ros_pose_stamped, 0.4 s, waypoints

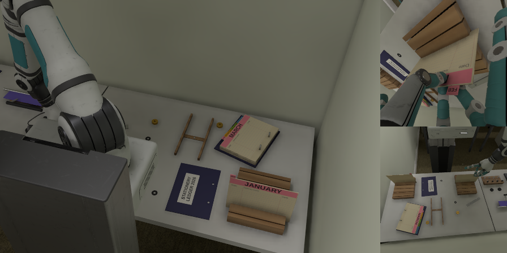R 360 256 152, 6 -42 -90, 100 4 5, 0, tips 0 -5 144, 103 -33 138, 5 6 147, -5 6 147, -103 -34 137. Base. Camera -487 -351 1135, 70 18 -69, 27 -96 2
pose: {position: {x: 0.3595, y: 0.2564, z: 0.1522}, orientation: {x: 0.681, y: 0.699, z: -0.134, w: 0.173}}
gripper: {position: 0.0000}
thumb: {thumb_x: 0.0000, thumb_y: -0.0049, thumb_z: 0.1445}
index: {index_x: 0.1027, index_y: -0.0334, index_z: 0.1379}
middle: {middle_x: 0.0053, middle_y: 0.0061, middle_z: 0.1474}
ring: {ring_x: -0.0054, ring_y: 0.0062, ring_z: 0.1470}
little: {little_x: -0.1034, little_y: -0.0336, little_z: 0.1371}
base: {forward: 0.0000, left: 0.0000, turn_left: 0.000}

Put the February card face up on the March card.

pose: {position: {x: 0.3591, y: 0.2479, z: 0.2212}, orientation: {x: 0.682, y: 0.698, z: -0.134, w: 0.173}}
gripper: {position: 0.0312}
thumb: {thumb_x: 0.0000, thumb_y: 0.0234, thumb_z: 0.1207}
index: {index_x: 0.0998, index_y: -0.0328, index_z: 0.1401}
middle: {middle_x: -0.0143, middle_y: -0.0195, middle_z: 0.1215}
ring: {ring_x: 0.0135, ring_y: -0.0190, ring_z: 0.1222}
little: {little_x: -0.0925, little_y: -0.0304, little_z: 0.1437}
base: {forward: 0.0005, left: 0.0000, turn_left: -0.001}
